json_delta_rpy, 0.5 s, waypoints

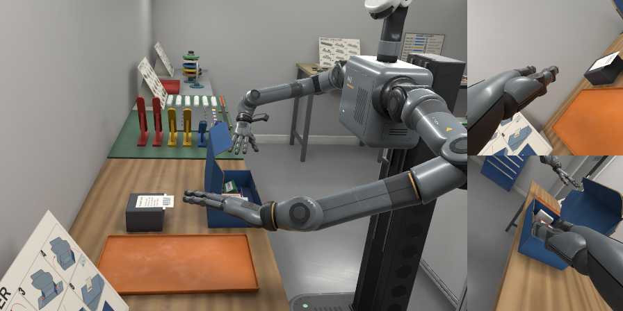R 440 -278 95, 7 22 -97, 26 94 23, 47, tips 71 87 86, 34 146 92, 6 156 97, -22 148 93. L 592 397 172, 56 -18 -81, -70 41 -58, 47, tips 71 -87 86, 33 -144 95, 6 -157 97, -22 -148 93. Base. Camera 665 1212 693, -12 -92 -37, -99 10 5

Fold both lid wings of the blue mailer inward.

{"right": {"position": {"x": -0.3, "y": 0.2, "z": 0.6}, "index": {"index_x": 0.0, "index_y": 0.1, "index_z": -0.3}, "middle": {"middle_x": 0.0, "middle_y": -0.1, "middle_z": 0.1}, "ring": {"ring_x": 0.3, "ring_y": 0.2, "ring_z": 0.5}}, "left": {"position": {"x": 60.4, "y": -25.1, "z": 34.2}, "rotation": {"roll": 0.2, "pitch": -0.5, "yaw": 1.2}, "thumb": {"thumb_x": -0.5, "thumb_y": -0.5, "thumb_z": 0.1}, "index": {"index_x": -0.1, "index_y": -1.6, "index_z": -3.1}, "middle": {"middle_x": 0.0, "middle_y": -0.5, "middle_z": -0.3}, "ring": {"ring_x": 0.0, "ring_y": 0.1, "ring_z": 0.1}}, "base": {"forward": 0.0, "left": 0.0, "turn_left": -0.1}}
